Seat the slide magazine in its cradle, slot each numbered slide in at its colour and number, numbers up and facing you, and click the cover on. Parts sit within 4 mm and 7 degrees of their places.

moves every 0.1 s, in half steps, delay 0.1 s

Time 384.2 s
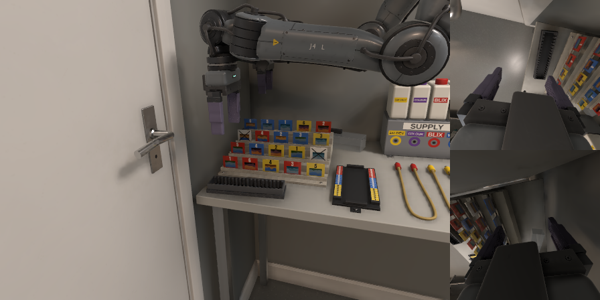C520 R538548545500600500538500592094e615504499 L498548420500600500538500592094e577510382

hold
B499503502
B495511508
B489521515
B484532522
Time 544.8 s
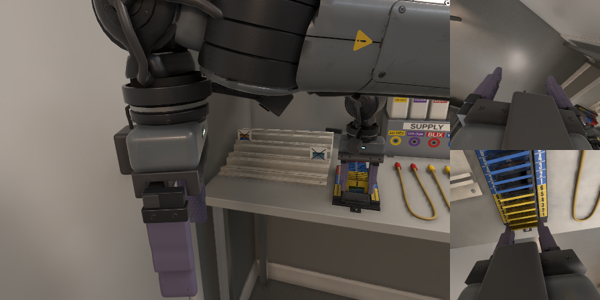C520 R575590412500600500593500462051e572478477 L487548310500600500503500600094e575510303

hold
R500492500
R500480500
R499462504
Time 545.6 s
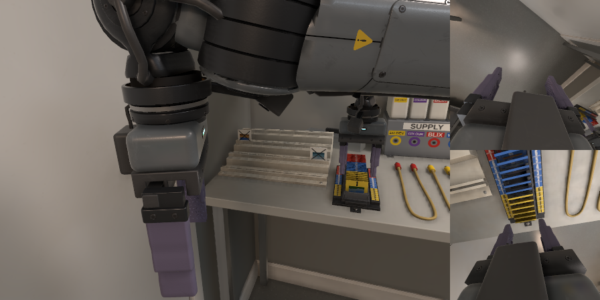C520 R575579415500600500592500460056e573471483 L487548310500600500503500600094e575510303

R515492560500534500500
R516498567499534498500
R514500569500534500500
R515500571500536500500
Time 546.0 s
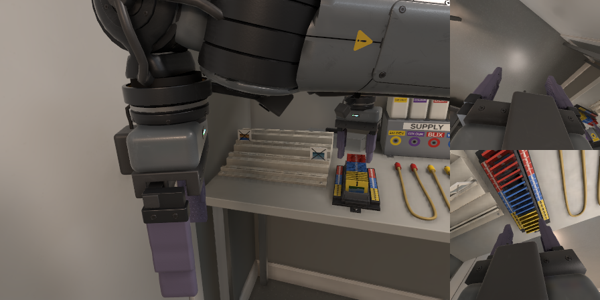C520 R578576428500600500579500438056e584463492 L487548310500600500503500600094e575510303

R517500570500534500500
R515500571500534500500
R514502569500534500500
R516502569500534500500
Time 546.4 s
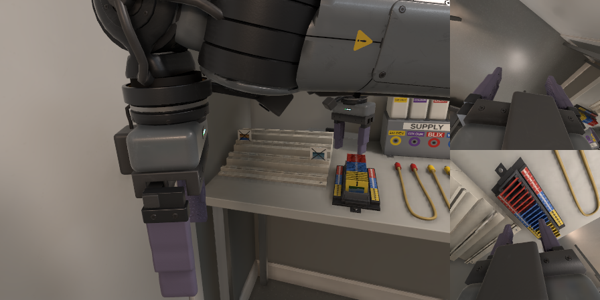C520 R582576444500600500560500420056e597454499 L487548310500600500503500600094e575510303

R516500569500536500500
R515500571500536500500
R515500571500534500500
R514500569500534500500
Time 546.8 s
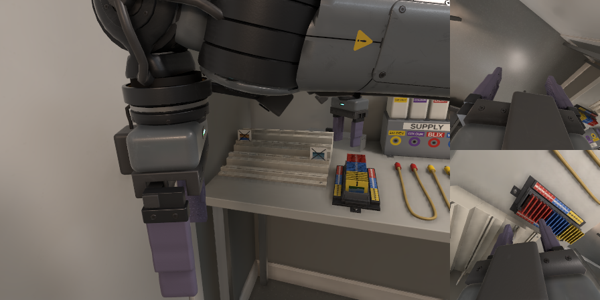C520 R585576459500600500536500407056e607446502 L487548310500600500503500600094e575510303

R514500569500534500500
R516502569500534500500
R517502570500534500500
R517500570500534500500
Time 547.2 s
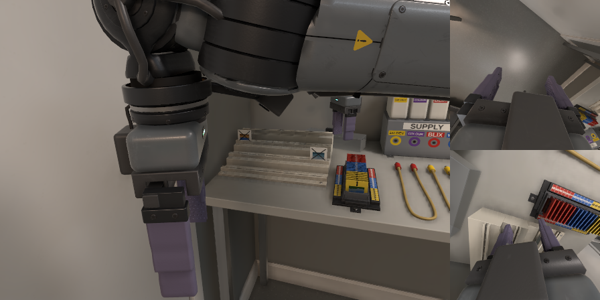C520 R588576475500600500510500400056e614440503 L487548310500600500503500600094e575510303

R515500571500534500500
R514500569500534500500
R516500569500536500500
R516500569500536500500
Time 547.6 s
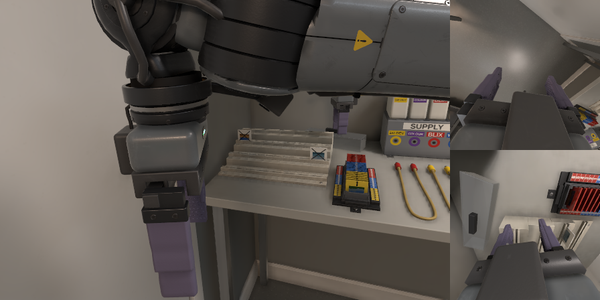C520 R592576491500600499483499401056e618436503 L487548310500600500503500600094e575510303

R515500571502534499500
R515500571502534499500e511500500 Le498500501
R516502569500534500500
R514502567500532500500
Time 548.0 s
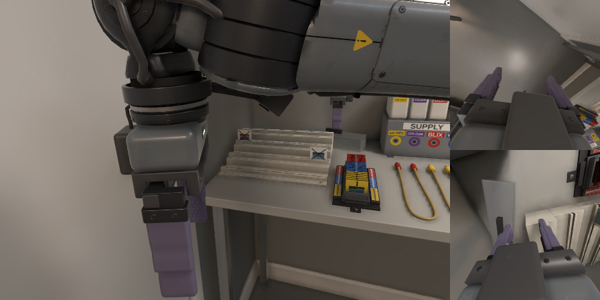C520 R596576506500600500457500410056e620435503 L487548310500600500503500600094e575510303

R514502563500530500500
R509502550500524500500
R506506530500514500500
R502506512500506500500
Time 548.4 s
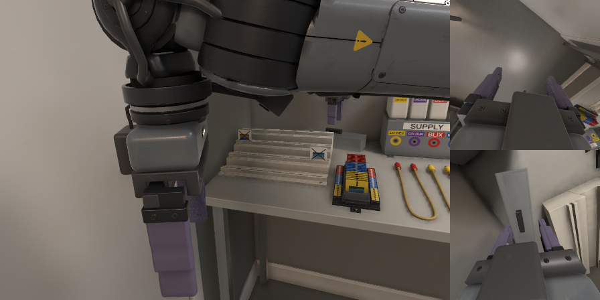C520 R598577520500600499438500422056e619436503 L487548310500600500503500600094e575510303

hold
hold
hold
hold
R503510501500500500478
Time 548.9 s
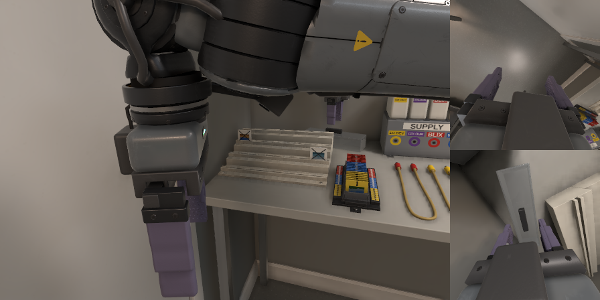C520 R599577521500600499436499424056e619437503 L487548310500600500503500600094e575510303

R503520501
R502534499
R501542502503498501500
R503538501
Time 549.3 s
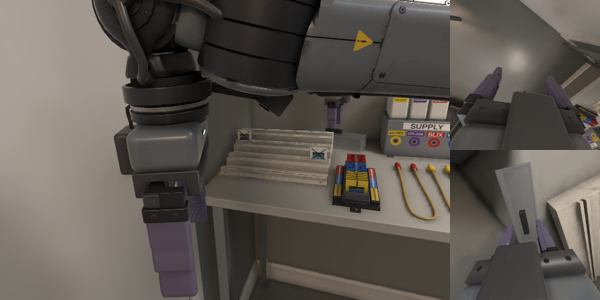C520 R599582522500600499435499424038e615440503 L487548310500600500503500600094e575510303

R500526500
R500512500
hold
R500500500500500500466
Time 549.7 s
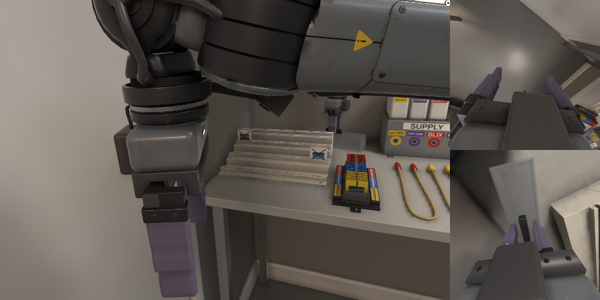C520 R599588522500600500436500423034e611445503 L487548310500600500503500600094e575510303

R500500500
hold
hold
hold
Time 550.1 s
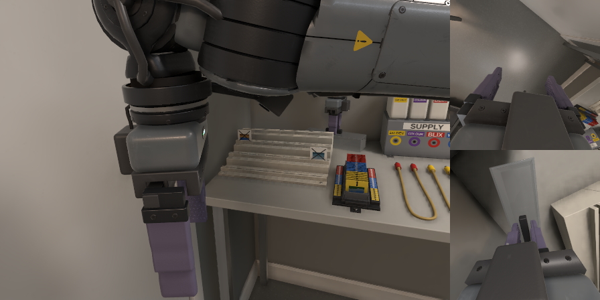C520 R599588522500600500436500423018e611445503 L487548310500600500503500600094e575510303

hold
R500498500
R500488500
R500472500
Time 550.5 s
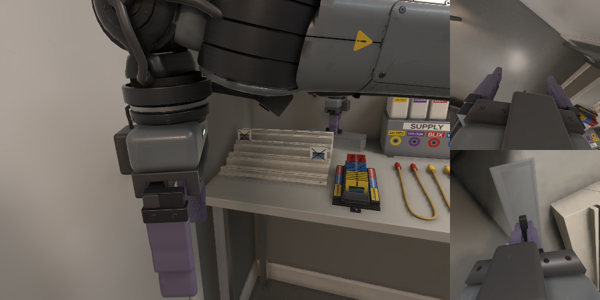C520 R599587522500600500436500423013e612445503 L487548310500600500503500600094e575510303

R499446503
R499426498
R499416485500498500500
R495420470498494501500e561442493
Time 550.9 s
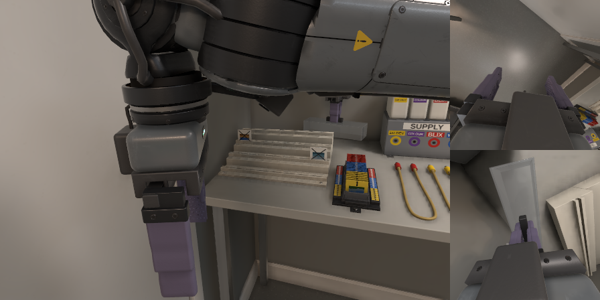C520 R599574521500600501436500423013e619436503 L487548310500600500503500600094e575510303

R492444465498482501500e544464493
R493470462499470498500e526482495
R493486458499466498500e508488497
R492492454500466500500e504492499
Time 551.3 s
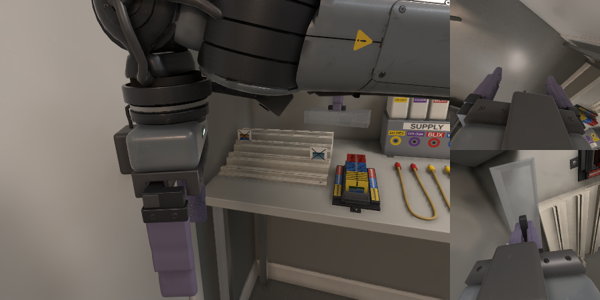C520 R598564513500600500450500413013e629427502 L487548310500600500503500600094e575510303

R491494450500466500500
R489498446500464500500
R490500444500464500500
R490500444498466501500
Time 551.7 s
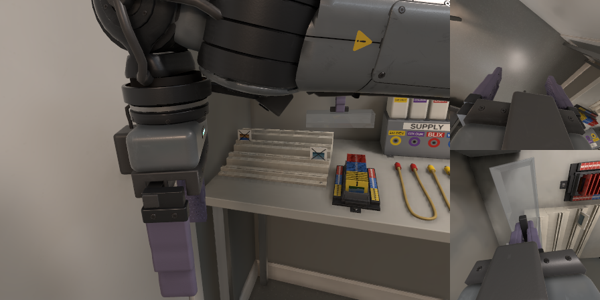C520 R596563502500600500476500403013e629425502 L487548310500600500503500600094e575510303

R490500444498466501500
R490500444500466500500
R489500445500466500500
R490500444500466500500
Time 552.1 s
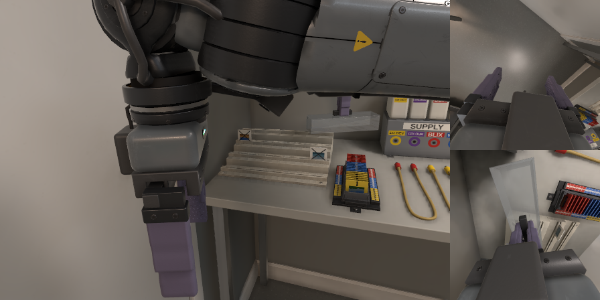C520 R594563489500600500502500400013e627426502 L487548310500600500503500600094e575510303

R491500446500466500500
R489500445500466500500
R489498445500466500500
R490500444498466501500
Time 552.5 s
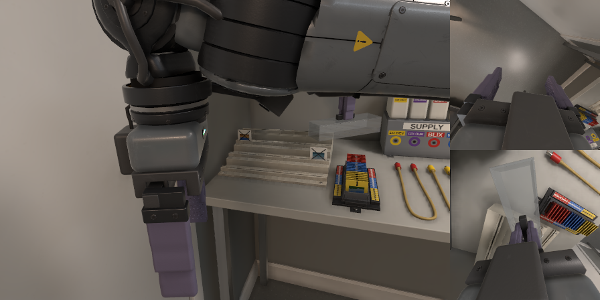C520 R591563477500600500528500404013e624429503 L487548310500600500503500600094e575510303

R493500445498464501500
R491500446500464500500
R489500445500466500500
R488500443500466500500
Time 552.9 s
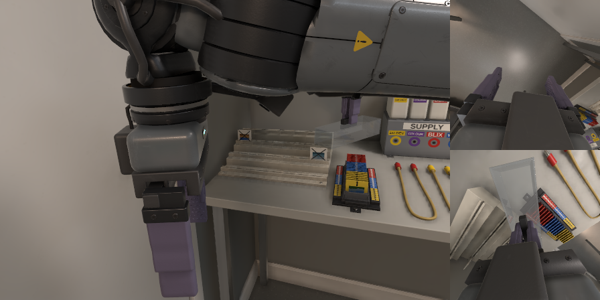C520 R589563464500600500553500416013e619433503 L487548310500600500503500600094e575510303

R490498444500466500500
R491498446500466500500
R491500446500466500500
R490500444500466500500
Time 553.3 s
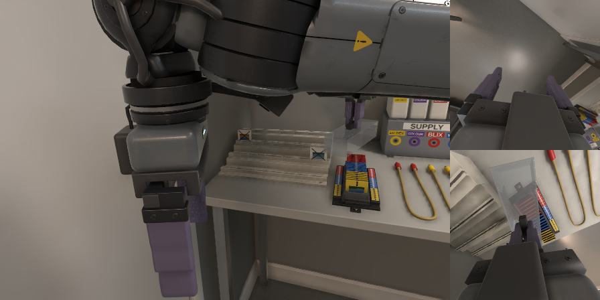C520 R587563452500600500574500433013e613440503 L487548310500600500503500600094e575510303

R490502444500466500500
R489506446500466500500
R491514457500470500500e455538487
R494522466500476500500e456534484
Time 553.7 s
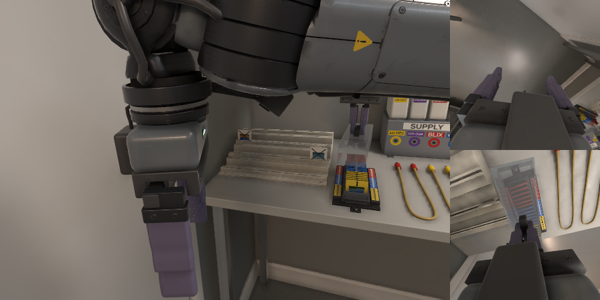C520 R585564440500600500589500454013e605449502 L487548310500600500503500600094e575510303

R497524480500486500500
R498524490
R499514498
hold
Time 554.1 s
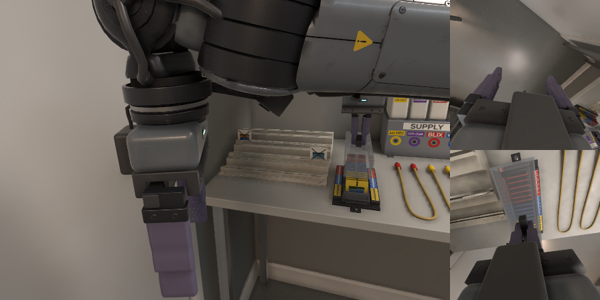C520 R584569436500600500593500462013e598455499 L487548310500600500503500600094e575510303

hold
R501506502
R501514504
R501524502
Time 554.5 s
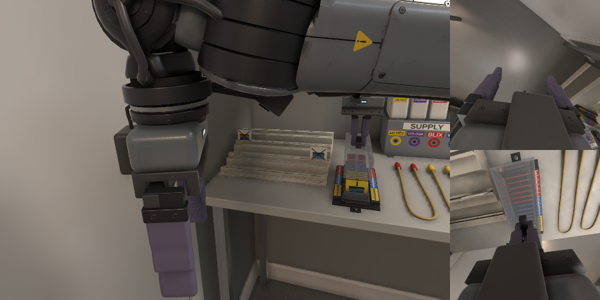C520 R584570436500600500593500462013e598456499 L487548310500600500503500600094e575510303

R503532501
R500532500
R500528500
R500524500
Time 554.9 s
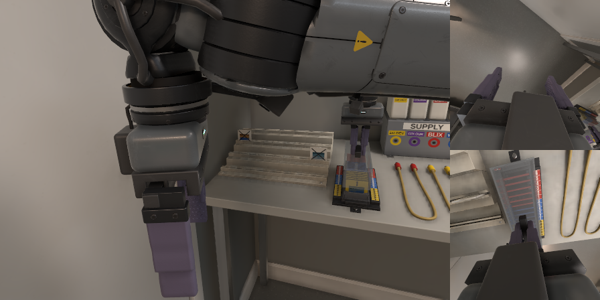C520 R584577437500600500593500462013e596459498 L487548310500600500503500600094e575510303

R500520500
R500518500
R498518501
R500516500
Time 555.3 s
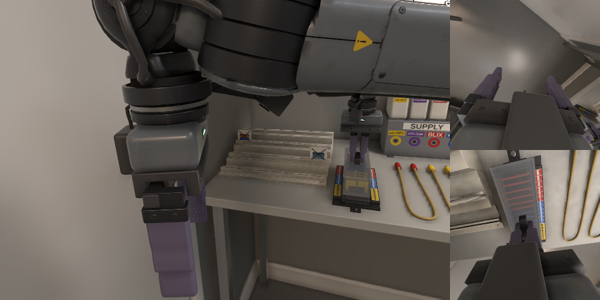C520 R585582437500600500593500462013e595462496 L487548310500600500503500600094e575510303

R500514500
R498512501
R498518501
R498522501
